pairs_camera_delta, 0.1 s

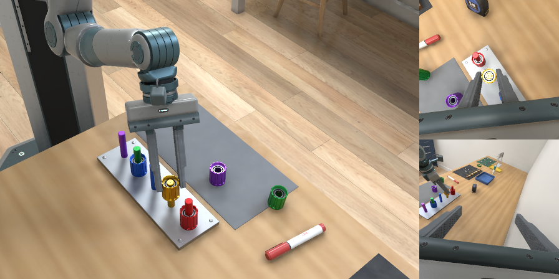R -518 -76 769, 73 69 0, -49 52 -71, 128. L -76 83 999, 8 94 33, -97 15 -19, 34. Camera 839, 2 -71 -70

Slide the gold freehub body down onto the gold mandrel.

R: position x=+0 y=+0 z=+0 rotation rx=-0.1 ry=+0.0 rz=+0.0 | L: position x=-1 y=+21 z=+21 rotation rx=-0.3 ry=+0.3 rz=-0.3 grip=-34
